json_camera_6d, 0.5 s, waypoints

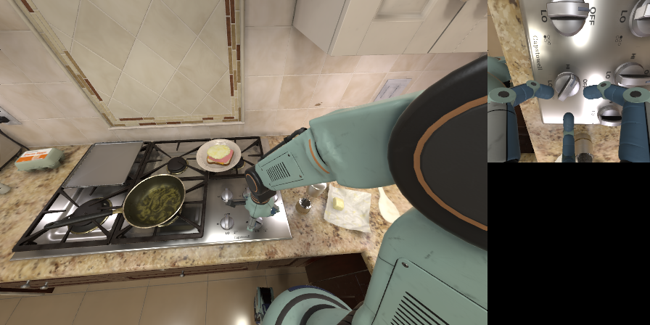R 50 198 600, 0 65 76, 43 -69 59, 48, tips 0 -32 132, 27 16 132, -28 16 133. Base. Head 5 50. Camera 635, 0 -64 -77
{"arm": {"position": [0.050, 0.198, 0.600], "rotation": [-0.902, -0.328, 0.279, 0.431, -0.686, 0.586], "gripper": 0.048, "thumb": [0.000, -0.032, 0.132], "index": [0.027, 0.016, 0.132], "middle": [-0.028, 0.016, 0.133]}, "base": [0.000, 0.000, 0.000], "head": [0.086, 0.874]}

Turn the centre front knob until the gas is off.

{"arm": {"position": [0.048, 0.216, 0.622], "rotation": [-0.902, -0.330, 0.278, 0.431, -0.683, 0.589], "gripper": 0.049, "thumb": [0.000, -0.032, 0.132], "index": [0.028, 0.016, 0.132], "middle": [-0.028, 0.016, 0.132]}, "base": [0.000, 0.000, 0.000], "head": [0.083, 0.873]}
